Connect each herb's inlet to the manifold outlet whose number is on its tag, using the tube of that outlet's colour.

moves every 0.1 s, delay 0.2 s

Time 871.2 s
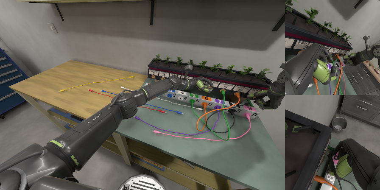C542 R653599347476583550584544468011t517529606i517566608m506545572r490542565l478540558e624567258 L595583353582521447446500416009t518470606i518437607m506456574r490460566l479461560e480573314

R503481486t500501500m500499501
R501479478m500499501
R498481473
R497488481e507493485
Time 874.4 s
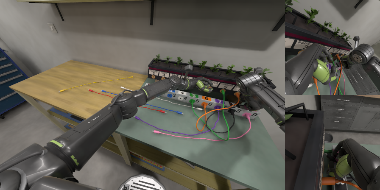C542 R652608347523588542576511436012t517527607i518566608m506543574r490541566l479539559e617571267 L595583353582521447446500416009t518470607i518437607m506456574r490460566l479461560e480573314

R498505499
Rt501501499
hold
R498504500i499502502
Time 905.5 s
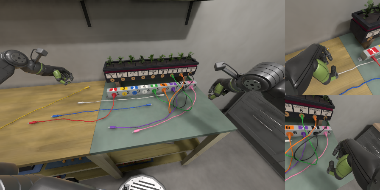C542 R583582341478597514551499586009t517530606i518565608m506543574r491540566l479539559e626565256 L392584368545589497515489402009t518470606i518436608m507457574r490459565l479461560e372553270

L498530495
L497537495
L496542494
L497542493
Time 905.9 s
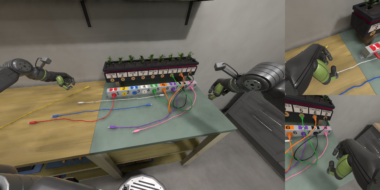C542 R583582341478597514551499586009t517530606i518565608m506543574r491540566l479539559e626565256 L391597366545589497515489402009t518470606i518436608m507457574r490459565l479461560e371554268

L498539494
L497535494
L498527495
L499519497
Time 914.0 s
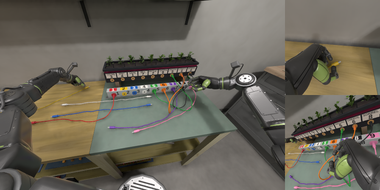C542 R564584359411542481483508598009t517530606i518565608m506543574r491540566l479539559e611583271 L381619405540589521563489423009t518470606i518436608m506456574r490460566l479461559e392562301

R491501510502490515500
R492501509502490514500
R495500505501494508500
hold
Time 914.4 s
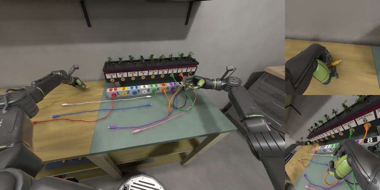C542 R559584363408523467466501594009t517530606i518565608m506543574r491540566l479539559e599583283 L381621405540589521563490423009t518470606i518436608m506456574r490460566l479461559e392562301

R501499498
hold
hold
hold
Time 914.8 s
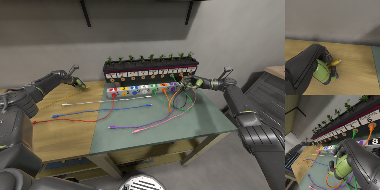C542 R559584364408521466465500594009t517530606i518565608m506543574r491540566l479539559e598583284 L381620405540589521563490423009t518470606i518436608m506456574r490460566l479461559e392562301

L499506502500498500500
L497512504500496500500
L499515503500496500500
L500514501
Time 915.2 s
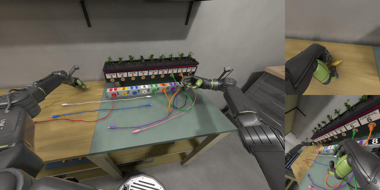C542 R559584364408521466465500594009t517530606i518565608m506543574r491540566l479539559e598583284 L380623406539589522565489425009t518470606i518436608m506456574r490460566l479461559e394564303

L500512500
L501509499
L502506497
L502505497
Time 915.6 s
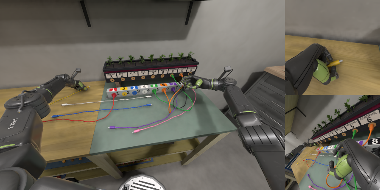C542 R559584364408521466465500594009t517530606i518565608m506543574r491540566l479539559e598583284 L379628407539589523567490426008t518470606i518438606m506456574r490460566l479461559e397568306

Li499498502
hold
Li499497503
L502504497t500495500i500502502
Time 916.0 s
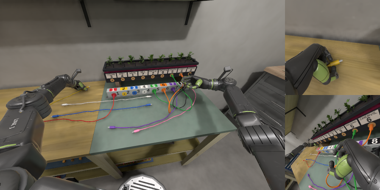C542 R559584364408521466465500594009t517530606i518565608m506543574r491540566l479539559e597583284 L379628408539589524567491426008t518470606i518438606m506456574r490460566l479461559e397568306

L502503497
L502502497i500503502
Lt499497500i500503501
L503502497499500500500t499502500i499499501
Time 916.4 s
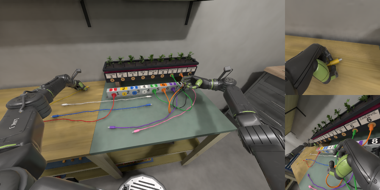C542 R559584364408521466465500594009t517530606i518565608m506543574r491540566l479539559e598582284 L379628407539589524567490426004t518466606i518439607m506456574r490460566l479461559e397568306

L503501497t500499498i500502499m500500499r500500499l500500499
L503500497t501495496i501505498m500500497r500500497l500500497
Lt501492496i501507497
Lm500500497r500500497
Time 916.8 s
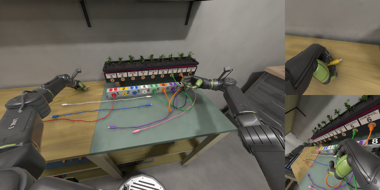C542 R559584364408521466465500594009t517530606i518565608m506543574r491540566l479539559e598583284 L379628407538589523567490427002t518466605i518441606m506456573r490460565l479460558e397567305

Lt501493498i501507498m500500497r500500497l501500498
Lm500500497l501499498
R503499497500501501500 L501496498i501508497m500500497r500500497l500499498
R510498491500505501500 L501485497t501492497m500500497r500500497l500500498
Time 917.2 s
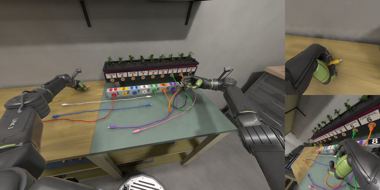C542 R559584364408521466465500594009t517530606i518565608m506543574r491540566l479539559e598583284 L380628407539589523567490427001t518465606i518441607m506456569r491460561l479460555e397567305

R518497484500509500500 L503473495t500493497i501506497m500500497l500500498
R525496477500512500500e531516461 L509465487t500496499i501504499m500500497r500499497l500500498
R528495475500514501500e531513456 L514465478t500497499m500500497l500499498e472476475
R530495473500515500500e529509453 L519468470i501504498m500499498r499499499
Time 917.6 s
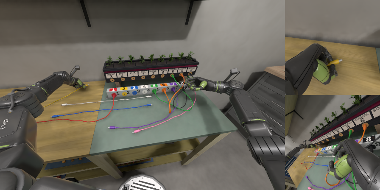C542 R566583358405521477477500597009t517530606i518565608m506543574r491540566l479539559e608589271 L381619405539589523567490427001t517465606i518442607m507456565r491460558l479460553e391561300

R532494473500516500500e527505450 L524472465t501495498i501505497r499499499l500499499
R532495473500517501500 L527475462t501494497i501506497m500499499
R530496474500516501500 L528476460t501493496i501507496r500498499
R525496478500513500500 L529476460t501492496
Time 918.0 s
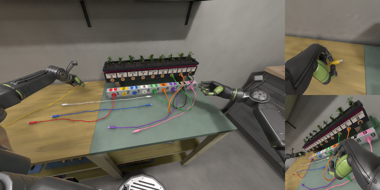C542 R579581349402521502502500600009t517530606i518565608m506543574r491540566l479539559e620591250 L391607391538589523567490427002t517465606i519442607m507455563r490459557l478459551e378554285

R519497484500509500500 L529477460t501491496i501508496
R510498491500505500500 L528479460
L528479460
L528479460i502509495
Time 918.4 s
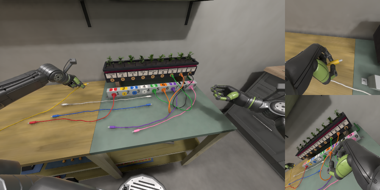C542 R588580343404521517517500599009t517530606i518565608m506543574r491540566l479539559e625589237 L403597374539589523567490427001t517465606i518442607m507455563r490457556l478458551e372554273

L529478459
L528480460
L526481463
L521484469
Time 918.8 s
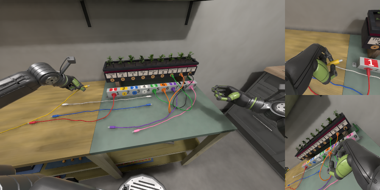C542 R588580343404521517517500599009t517530606i518565608m506543574r491540566l479539559e625589237 L415589357539589523567490427001t517465606i519442607m507455563r490457556l478458551e370554264

L515488478500500500500
L509493488t501492497i501508496
L504497495t501495498i500505497
L501499499499501500500t501497499i500504498
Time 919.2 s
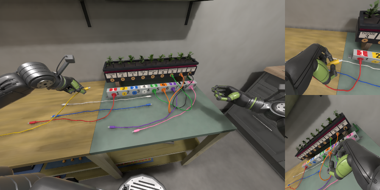C542 R588580343404521517517500599009t517530606i518565608m506543574r491540566l479539559e625589237 L422584347538589524568490427001t517465606i519442607m507455563r490457556l478458551e369554262

hold
hold
Lm500500501
B500499501
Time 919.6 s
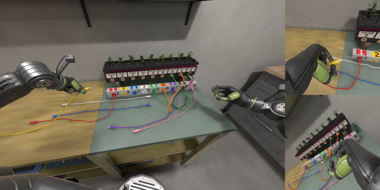C542 R588580343404521517517500599009t517530606i518565608m506543574r491540566l479539559e625589237 L422584347539589523567490427002t518466607i518442607m507455563r490457556l478458551e369554262

B500496508
R501499499 B501489521
B502480535
B504472548
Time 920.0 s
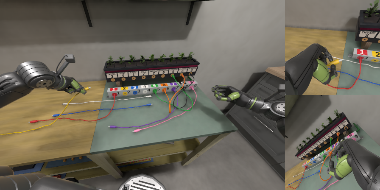C542 R588580343404521517517500599009t517530606i518565608m506543574r491540566l479539559e626589236 L423584347539589523567489427002t518466607i518442607m507455564r490457556l478458551e370554262

B505466559
B505462566
B505460571
B506460572
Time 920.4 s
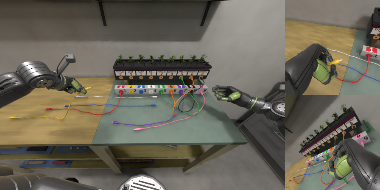C542 R588580343404521517517500599009t517530606i518565608m506543574r491540566l479539559e625589237 L423584347539589523567490426002t518466607i518442607m507455564r490457556l478458551e369554263

B506461569
B505463564
B504469556
B504475546
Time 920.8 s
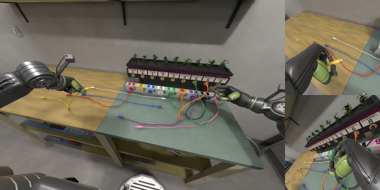C542 R588580343404521517517500599009t517530606i518565608m506543574r491540566l479539559e623589234 L422583347539589523567490427002t518466607i518442607m507455564r490457556l478458551e368554266

B503482532
B501490517
hold
hold
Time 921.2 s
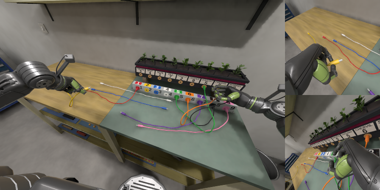C542 R587581343404521517517500599009t517530606i518565608m506543574r491540566l479539559e624589237 L422583347538589523567490427002t518466607i518442607m507455564r490457556l478458551e368554262

hold
hold
hold
hold
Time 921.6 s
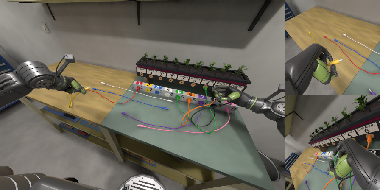C542 R588580343404521517517500599009t517530606i518565608m506543574r491540566l479539559e625589237 L422584347539589523567490427002t518466607i518442607m507455564r490457556l478458551e369554262

hold
hold
L507507504i501505497
L517515509t501495498m500500499
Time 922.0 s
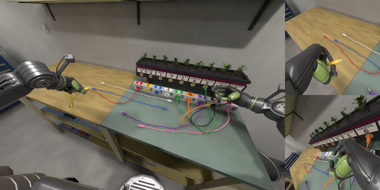C542 R588580343404521517517500599009t517530606i518565608m506543574r491540566l479539559e625589237 L422584347539589523567490427002t518466607i518442607m507455564r490457556l478458551e369554262

L526523514498496497500
L532528517496493495500
L535530519496492494500
L537528519496491493500
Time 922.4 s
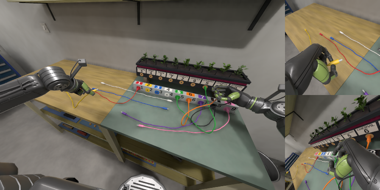C542 R588580343404521517517500599009t517530606i518565608m506543574r491540566l479539559e625589237 L433593353541589522570485431002t518466607i518442607m507455563r490457556l478458551e373553275

L539524517495490493500i501506497
L542520516495490493500t501493497i502507496e530501543
L544515515495490493500t500495498i501505497e533500541
L547511515495490493500
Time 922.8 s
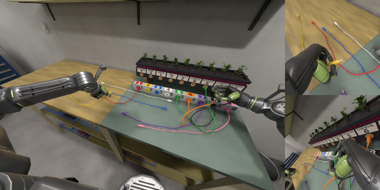C542 R588580343404521517517500599009t517530606i518565608m506543574r491540566l479539559e625589236 L450605361547586522577472443002t518466607i519442607m507455563r490457556l478458551e384554294

L548507514495490493500
L548504513495490493500i501506497
L548502512495491493500e542501529
L549501512495491493500t501494498
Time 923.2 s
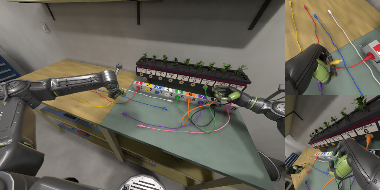C542 R588580342404521517517500599009t517530606i518565608m506543574r491540566l479539559e625588236 L471609368552582523581460458002t517466606i518442607m507455563r490457556l478458551e401555310

L548502513495490493500t501493497i501508496
L547506513495490493500t502491496i502509495
L542513513496492493500t502490496i502510494
L534519512497494495500t502489495
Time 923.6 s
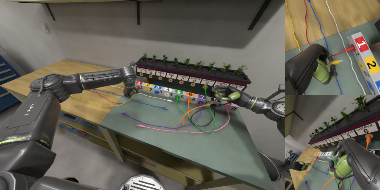C542 R588580342404521517517500599009t517530606i518565608m506543574r491540566l479539559e625588236 L493611374557579524582449474002t517466606i518442607m507455563r490457556l478458551e420557320

L521520509499496497500i502511493e525510505
L511517507e515508502
L503511503e508505501
L500503500t501493497i502508495
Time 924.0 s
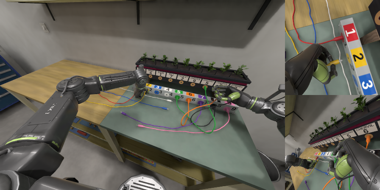C542 R587580342404521517517500599009t517530606i518565608m506543574r491540566l479539559e624588236 L504620379559577526581444481002t518465606i518442607m507455563r490457556l478458551e432562322

Lt501496499i501505497
hold
hold
hold
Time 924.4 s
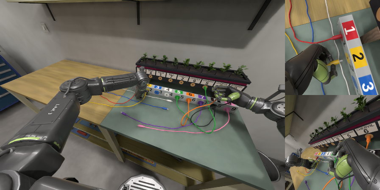C542 R588581342404521517517500599009t517530606i518565608m506543574r491540566l479539559e624589236 L505621379559576526581444480002t518466607i519442607m507455563r490457556l478458551e432563323

hold
L497499500
hold
hold
